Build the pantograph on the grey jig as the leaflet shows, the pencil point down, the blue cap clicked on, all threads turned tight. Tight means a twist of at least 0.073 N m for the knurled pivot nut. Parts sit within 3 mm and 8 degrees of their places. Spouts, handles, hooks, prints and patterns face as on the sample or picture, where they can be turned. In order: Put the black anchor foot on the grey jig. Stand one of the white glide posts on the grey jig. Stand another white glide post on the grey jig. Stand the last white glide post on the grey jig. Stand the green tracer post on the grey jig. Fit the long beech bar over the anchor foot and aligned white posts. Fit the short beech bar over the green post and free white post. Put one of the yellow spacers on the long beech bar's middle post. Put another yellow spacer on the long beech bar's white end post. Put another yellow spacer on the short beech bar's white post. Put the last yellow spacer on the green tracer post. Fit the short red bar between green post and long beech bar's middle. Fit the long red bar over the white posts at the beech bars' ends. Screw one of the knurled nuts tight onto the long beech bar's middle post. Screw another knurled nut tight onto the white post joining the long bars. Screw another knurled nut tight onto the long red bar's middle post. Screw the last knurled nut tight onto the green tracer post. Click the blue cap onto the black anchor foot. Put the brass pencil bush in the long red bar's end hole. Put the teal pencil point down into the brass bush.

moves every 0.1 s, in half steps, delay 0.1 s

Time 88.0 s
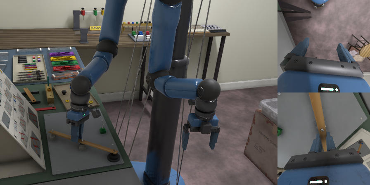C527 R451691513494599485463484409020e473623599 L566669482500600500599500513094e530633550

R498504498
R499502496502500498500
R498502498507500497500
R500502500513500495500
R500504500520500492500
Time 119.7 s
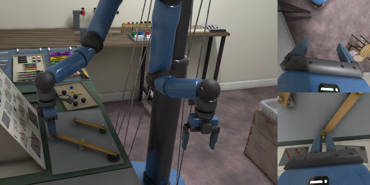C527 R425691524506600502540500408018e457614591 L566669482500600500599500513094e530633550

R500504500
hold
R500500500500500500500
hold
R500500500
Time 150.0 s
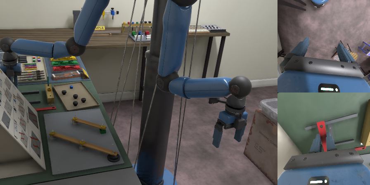C527 R358688611501600500597499524020e434627615 L595669492500600500590500543094e540633545

R607486501502516497500
R607484489501518494500
R606486480501518494500
R603490469500518496500
R600492458500518496500
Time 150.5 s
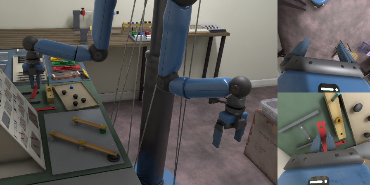C527 R387684608505600501600495508020e461633616 L595669492500600500590500543094e540633545

R596494449498518495500
R591498441498518495500
R585498435498518495500
R580498428498518496500
R577498424498516496500
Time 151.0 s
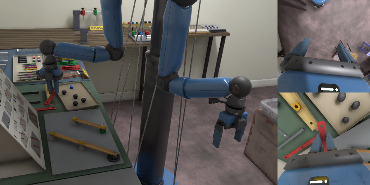C527 R413682593508600500599492491020e481632621 L595669492500600500590500543094e540633545

R574498422498516495500
R571498419498518495500
R572498417498518496500
R571498416498518496500
R571498416496518495500
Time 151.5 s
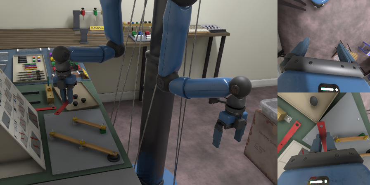C527 R433681571511599498596489475020e481631630 L595669492500600500590500543094e540633545

R571498416497516494500
R571500416498516495500
R572502417498518496500
R574502418496518495500
R575504425496516495500
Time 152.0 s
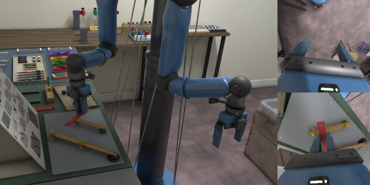C527 R453681548513599495590486459020e472633628 L595669492500600500590500543094e540633545

R570508437498514496500
R552518453498512496500
R530524471499508497500
R514518487
R503510495
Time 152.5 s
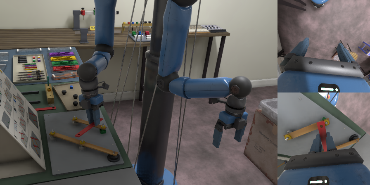C527 R467686536515599492585483450020e468633620 L595669492500600500590500543094e540633545

R501504498498500499500
hold
hold
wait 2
R501500498
R506500497
